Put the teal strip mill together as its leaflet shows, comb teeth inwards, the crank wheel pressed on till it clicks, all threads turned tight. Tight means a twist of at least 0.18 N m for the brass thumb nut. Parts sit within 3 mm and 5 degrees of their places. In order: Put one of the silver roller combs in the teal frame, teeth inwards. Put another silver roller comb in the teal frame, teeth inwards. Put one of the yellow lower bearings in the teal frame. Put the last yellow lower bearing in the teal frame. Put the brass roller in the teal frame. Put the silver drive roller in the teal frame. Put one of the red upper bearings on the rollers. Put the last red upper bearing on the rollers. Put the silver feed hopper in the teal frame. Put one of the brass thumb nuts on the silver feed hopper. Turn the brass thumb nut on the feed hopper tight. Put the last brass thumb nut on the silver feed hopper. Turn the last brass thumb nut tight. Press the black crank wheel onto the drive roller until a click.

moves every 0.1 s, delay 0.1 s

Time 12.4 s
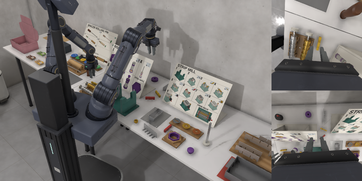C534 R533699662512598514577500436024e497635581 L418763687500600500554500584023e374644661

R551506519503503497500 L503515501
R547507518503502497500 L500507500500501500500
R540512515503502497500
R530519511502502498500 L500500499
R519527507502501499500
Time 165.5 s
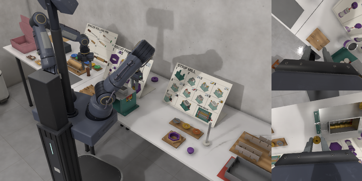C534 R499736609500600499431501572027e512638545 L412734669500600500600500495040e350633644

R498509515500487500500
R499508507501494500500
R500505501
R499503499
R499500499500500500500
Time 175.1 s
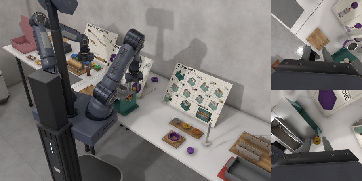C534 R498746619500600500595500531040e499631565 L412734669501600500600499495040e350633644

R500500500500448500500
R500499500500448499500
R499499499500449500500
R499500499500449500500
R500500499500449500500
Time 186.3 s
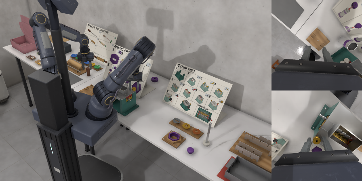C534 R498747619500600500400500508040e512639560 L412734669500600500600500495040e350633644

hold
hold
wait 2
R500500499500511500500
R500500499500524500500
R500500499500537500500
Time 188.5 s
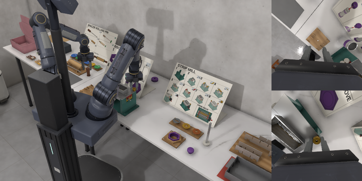C534 R498747619500600500599500516026e498630566 L412734669500600500600500495040e350633644

R500500500500553500500
R500500500500552500500
R500500500500552500500
R500500500500552500500
R500500500500551499500
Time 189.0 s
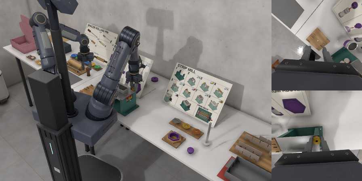C534 R498747619499600500574500433026e492628569 L412734669500600500600500495040e350633644

R500500500500552499500
R500500500500552500500
R500500500500551500500
R500500500500552500500
R500500499500552500500
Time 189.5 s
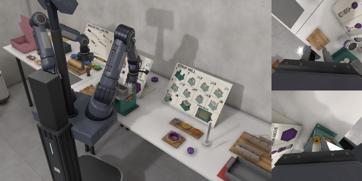C534 R498747619500600500475500403026e485626573 L412734669500600500600500495040e350633644

R500500499500552499500
R500500499500551499500
R500500499500552500500
R500500499500553500500
R500500499500551500500
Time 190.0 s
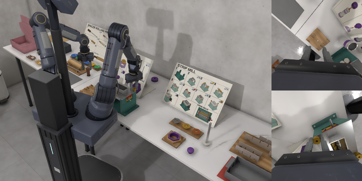C534 R498747619500600500405500468026e477625577 L412734669500600500600500495040e350633644

R500500499500548500500e475502516
R500500499500529500500
hold
hold
hold
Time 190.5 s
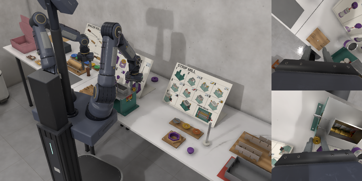C534 R498747619500600500405500533026e468626582 L412734669501600500600499495040e350633644

hold
hold
R500501499
hold
hold
R500500499
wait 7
R500499499500500500514
hold
hold
hold
hold
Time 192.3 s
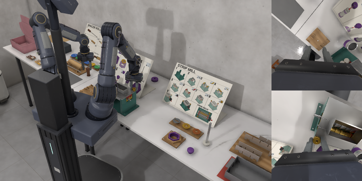C534 R498747619500600500405500532033e468626582 L412734669501600500600499495040e350633644

hold
R500500499500498500500
R500501499500488500500
R500501499500476500500
R499500498500463500500
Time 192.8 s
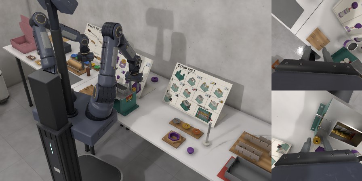C534 R498747619500600500402500520040e469626582 L412734669501600500600499495040e350633644

R499499499500453500500
R500499499500449500500
R500500499500448500500
R500500499500447500500
R500499499500449500500
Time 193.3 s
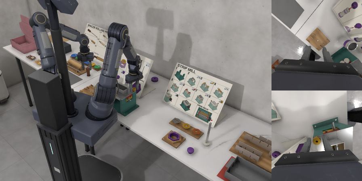C534 R498747619500600500425500434040e477626578 L412734669501600500600499495040e350633644

R500499499500449500500
R499499499500449501500
R499500498500449501500
R500500498500449500500
R500499499500448500500
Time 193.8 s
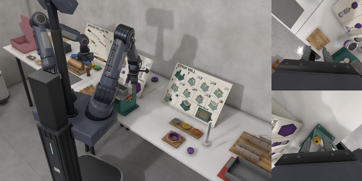C534 R498747619500600500503500400040e486627573 L412734669501600500600499495040e350633644

R500499499500448500500
R500500499500448500500
R499500499500448500500
R500499499500449500500
R500499499500448500500
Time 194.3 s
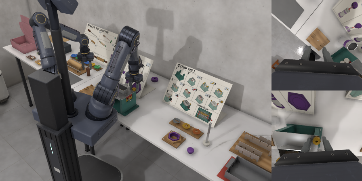C534 R498747619500600500590500457040e492628570 L412734669501600500600499495040e350633644

R500500499500449500500
R500500499500448500500
R500499499500449500500
R500499499500448500500
R499499500500448500500
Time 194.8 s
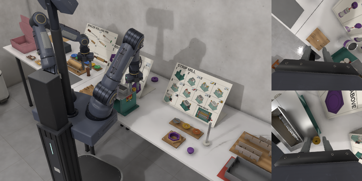C534 R498747619500600500585500552040e498630567 L412734669501600500600499495040e350633644

R499500500500449500500
R500500499500448500500
R500500499500449500500
R499499499500448500500
R499499499500449500500
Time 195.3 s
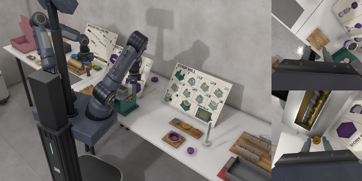C534 R498747619500600500503500600040e503633564 L412734669501600500600499495040e350633644

R499500499500448500500
R500500500500448500500
R500499500500448500500
R499499499500448500500
R499500499500449500500
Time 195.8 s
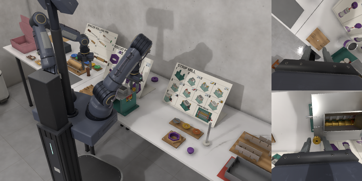C534 R498747619500600500418500557040e508636562 L412734669501600500600499495040e350633644

R499500499500454500500
R500499499500473500500
R500499499
hold
R499500499500500500460
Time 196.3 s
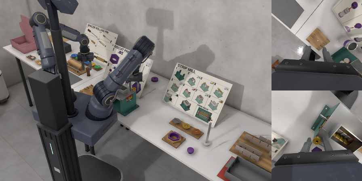C534 R498747619501600500400501506040e511638561 L412734669501600500600499495040e350633644

hold
hold
hold
hold
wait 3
R500499499501511500500
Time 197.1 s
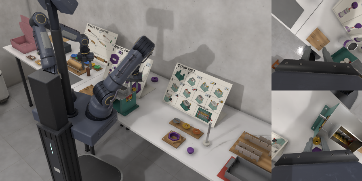C534 R498747619500600500400500506027e511638561 L412734669500600500600499495040e350633644

R500499499501524500500
R500499499500537500500
R500499499500546500500
R500499499500550500500
R500499499500551500500
